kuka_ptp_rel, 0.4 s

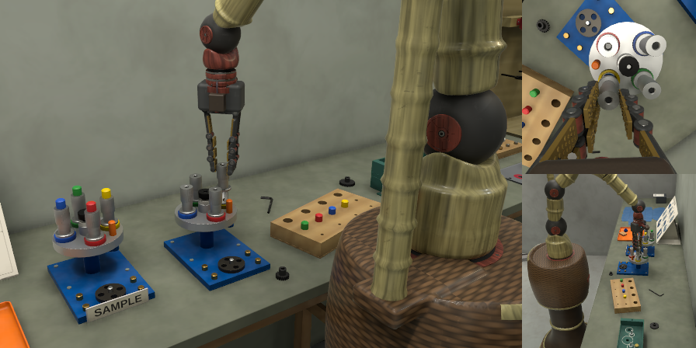R joints -14 6 33 99 0 41 -122, 524 120 207, 0 0 -100, 69 72 0, 26. Torso joints 268. Base. Camera -416 675 618, 76 -53 -37, -57 -82 1

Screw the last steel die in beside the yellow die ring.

PTP_REL {A1 -0.14, A2 1.33, A3 0.96, A4 -0.28, A5 0.00, A6 -2.01, A7 0.14}
GRIP(0.3)
